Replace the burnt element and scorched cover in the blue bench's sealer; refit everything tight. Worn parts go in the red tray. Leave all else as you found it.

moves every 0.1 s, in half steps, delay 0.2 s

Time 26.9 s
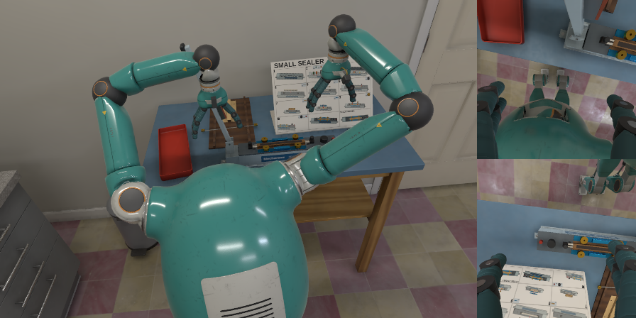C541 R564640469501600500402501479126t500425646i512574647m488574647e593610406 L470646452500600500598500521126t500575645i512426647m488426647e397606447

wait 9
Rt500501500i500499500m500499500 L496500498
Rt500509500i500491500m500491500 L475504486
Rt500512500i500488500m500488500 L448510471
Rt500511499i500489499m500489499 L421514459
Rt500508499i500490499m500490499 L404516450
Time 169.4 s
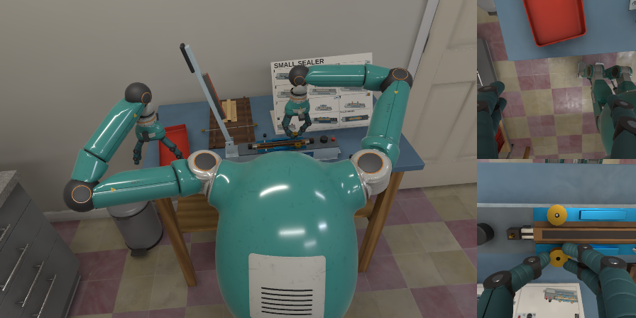C541 R539684488500600500401500489014t500484645i512515646m488515646e612627469 L420664440500600500600500490126t500575645i512426647m488426647e387641384

R537514546500506500500e520508493
R539546549498506500500
R533566544500506500500
R522576529
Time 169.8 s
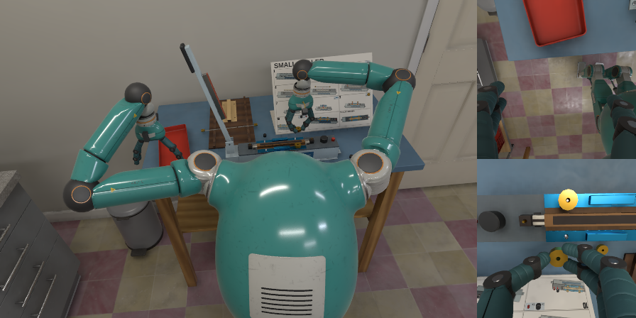C541 R544682494500600500400500492014t500484645i512515646m488515646e614627467 L420664440500600500600500490126t500575645i512426647m488426647e387641384

R511574513
R502554504
R500534500
R500522500
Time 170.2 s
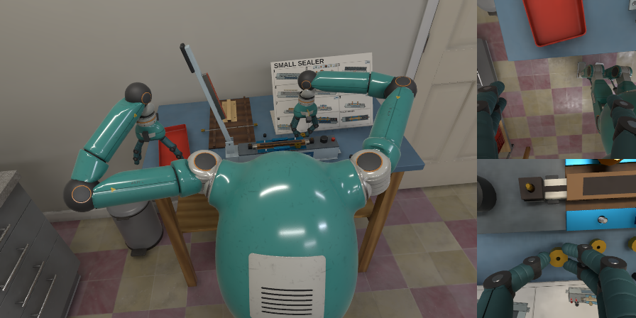C541 R549697500500600500400500495014t500484645i512515646m488515646e617635469 L420664440500600500600500490126t500575645i512426647m488426647e387641384

R500518500
hold
hold
hold
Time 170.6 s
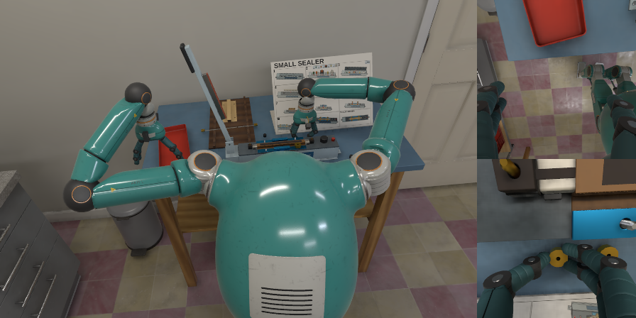C541 R549703501500600500400500494014t500484645i512515646m488515646e618638470 L420664440500600500600500491126t500575645i512426647m488426647e387641384

Rt500509497i500494498m500492497
Rt500503499i500498499m500497499
Rt500499500i500501500m500501500
Rt500498500i500502500m500502500
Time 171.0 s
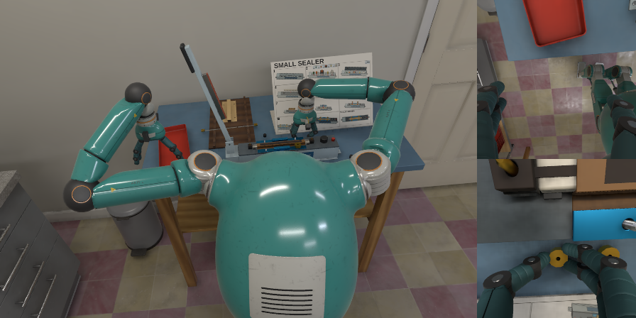C541 R549703501500600500400500494014t500484645i512515646m488515646e618638470 L420664440500600500600500490126t500575645i512426647m488426647e387641384

R500502500t500497500i500503500m500503500
Ri500503500m500503500
hold
Rt500499500i500502500m500503500
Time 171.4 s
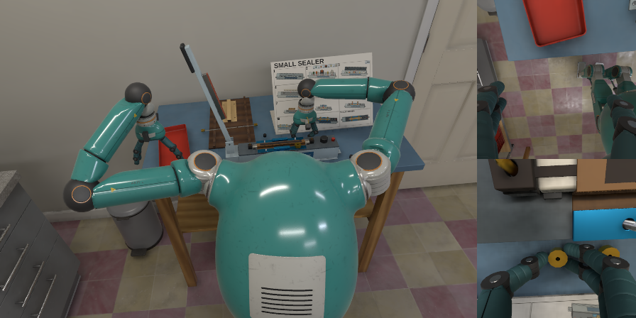C541 R549703501500600500400500494020t500481645i512518646m488518647e618638470 L420664440500600500600500490126t500575645i512426647m488426647e387641384

R500496500t500499500m500502500
R500476500t500498500e498482496
R500452498500504500500i500501500e497470492
R497434492500518500500e495464490
R495426486500538500500t500504500i500497500m500496500e497464488
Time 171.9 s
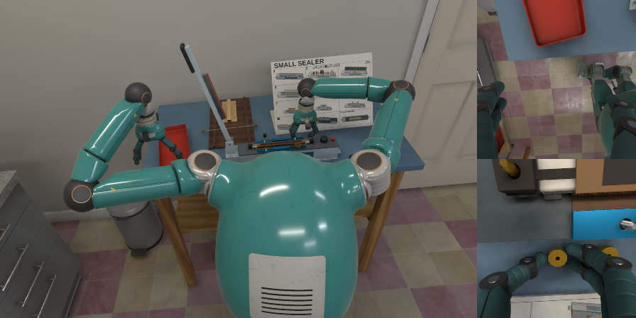C541 R549701501500600500400500494024t500479645i512520646m488521647e618637469 L420664440500600500600500490126t500575645i512426647m488426647e387641384

R493436478498566500500t500502500i500499500m500498500e497460486
R488456473498588500500t500506498i500496499m500495498e495462486
R488472467498600500500t500501500i500500501m500499500e495466486
R488484465498606498500t500505499i500497499m500496499e497468486
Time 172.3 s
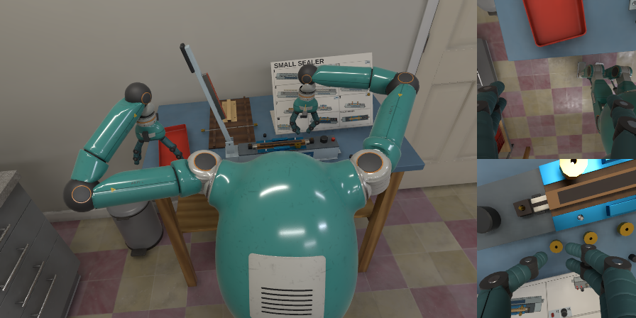C541 R548687498500600500403500523021t500480645i512519646m488519647e617629467 L420664440500600500600500491126t500575645i512426647m488426647e387641384

R486488465498610500500t500500501i500499501m500499501e493470488
R486494465498610500500t500502500i500497500m500498500e495472488
R488496465498610500500t500498501i500500501m500501501e493470486
R488496465498610500500e491470487
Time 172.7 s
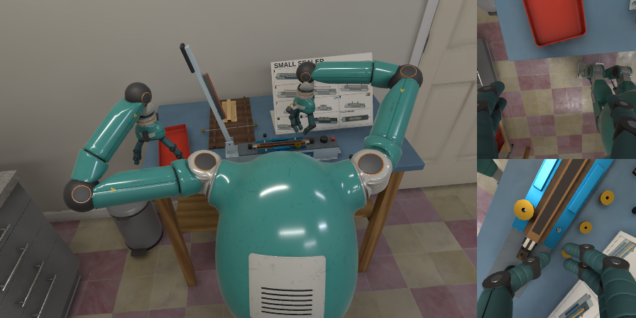C541 R546683491500600500438500579016t500484644i512517646m488516646e616621464 L420664440500600500600500491126t500575645i512426647m488426647e387641384

R486496465498610500500e491470485
R486494465498608498500e489468485
R488494465498606498500e491466483
R488494467498602500500e493476488
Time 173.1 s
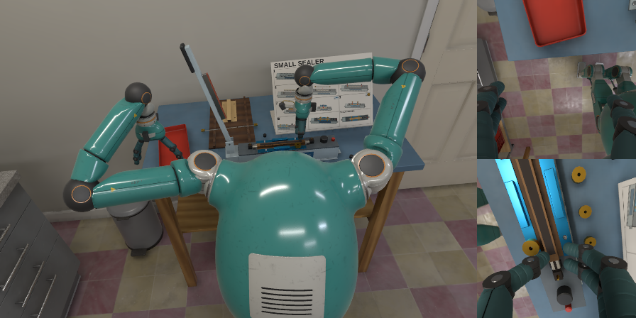C541 R543682483500600500525500597017t500482645i512517647m488516647e614615461 L420664440500600500600500491126t500575645i512426647m488426647e387641384

R490498473498582500500e498494498
R493498482498558500500
R497500492498532500500
hold
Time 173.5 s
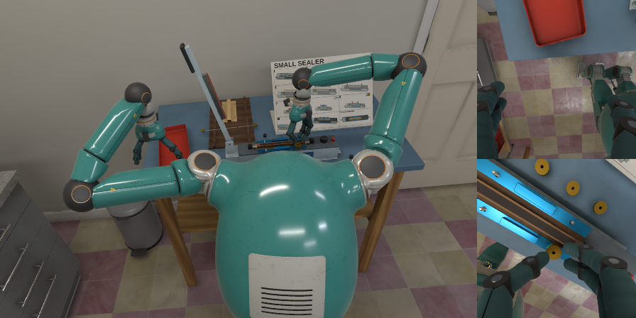C541 R540681476500600500583500556017t500482645i512517647m488517647e613610459 L420664440500600500600500490126t500575645i512426647m488426647e387641384

R500500500
hold
R500502500
R500512500
R500522500i500499500m500499500
